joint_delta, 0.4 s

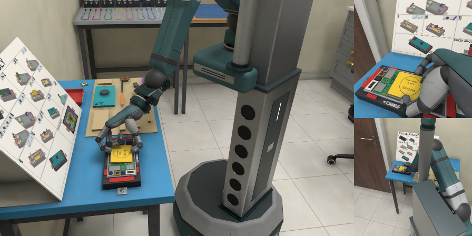R joints -94 47 105 -26 56, -23 654 28, -53 41 -74, 61 80 1, 33, tips 16 12 111, 16 76 108, 6 44 67. Torso joints 600. Base. Camera -570 1017 542, 58 -62 -53, -72 -70 3

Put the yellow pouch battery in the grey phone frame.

R500501500500500505t498496505i500502500 B500500500
